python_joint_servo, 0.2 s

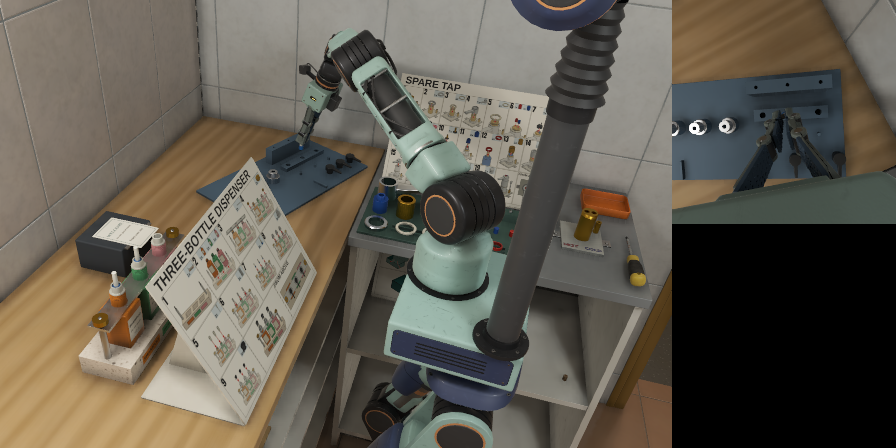R joints 36 63 -38 58 56 60 112, 518 -540 942, 34 -7 -94, -17 -99 1, 6. Torso joints 391. Base. Camera -11 902 1722, 23 -79 -57, -95 -32 7
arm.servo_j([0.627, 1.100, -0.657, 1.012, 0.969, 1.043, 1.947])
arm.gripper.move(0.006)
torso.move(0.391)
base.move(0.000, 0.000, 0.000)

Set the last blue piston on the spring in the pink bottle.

arm.servo_j([0.541, 1.007, -0.630, 1.143, 0.935, 1.040, 1.843])
arm.gripper.move(0.000)
